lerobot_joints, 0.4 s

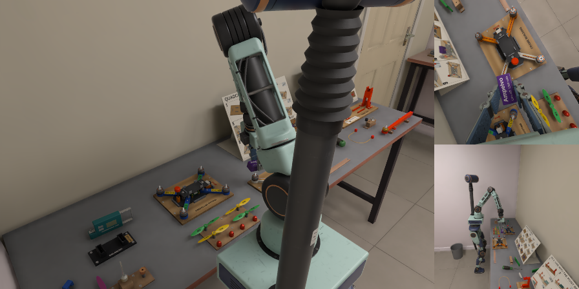R joints -1 31 -38 123 26 21 -130, 391 -276 140, 8 -25 -97, -96 23 -14, 33. Torso joints 429. Base. Camera -278 466 833, 66 -54 -53, -64 -77 -1
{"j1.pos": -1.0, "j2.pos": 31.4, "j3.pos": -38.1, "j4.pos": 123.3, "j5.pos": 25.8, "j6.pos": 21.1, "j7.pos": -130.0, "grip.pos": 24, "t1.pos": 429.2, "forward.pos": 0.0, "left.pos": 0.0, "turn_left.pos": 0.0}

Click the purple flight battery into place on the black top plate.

{"j1.pos": 12.8, "j2.pos": 37.9, "j3.pos": -35.1, "j4.pos": 116.9, "j5.pos": 19.9, "j6.pos": 18.4, "j7.pos": -146.4, "grip.pos": 16, "t1.pos": 429.1, "forward.pos": 0.0, "left.pos": 0.0, "turn_left.pos": 0.0}
